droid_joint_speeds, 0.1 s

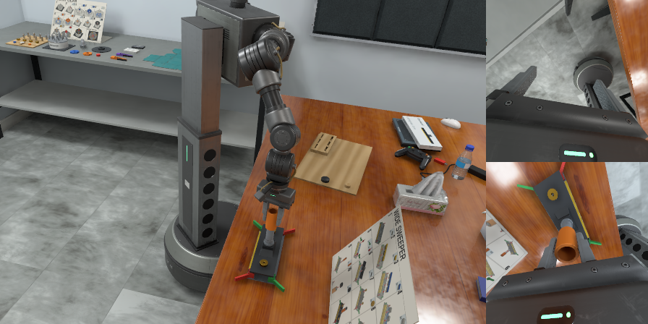R joints 74 141 -137 82 -34 19 6, -227 -689 158, 0 0 -100, -50 87 0, 35. L joints -33 127 9 120 -50 13 139, 401 476 314, 0 0 -100, 0 -100 0, 110. Torso joints 824. Base. Camera -898 -1430 975, 50 69 -53, 83 -55 7

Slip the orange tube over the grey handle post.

[0.07, -0.02, -0.06, -0.04, 0.01, -0.02, -0.01, 0.77, 0.01, 0.00, 0.00, 0.00, 0.00, 0.00, 0.00, 0.00, -0.001, 0.000, 0.000, 0.00]
